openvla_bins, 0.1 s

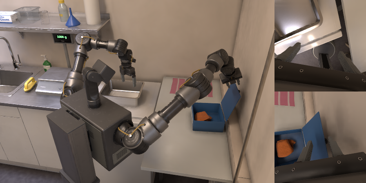R 574 -43 1432, 47 47 75, 88 -32 -34, 46. L -59 -62 1665, 9 86 49, 67 31 -67, 110. Base. Camera 1055, -4 -84 -54

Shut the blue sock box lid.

132 130 136 129 127 128 106 128 128 128 128 128 128 255 128 128 128
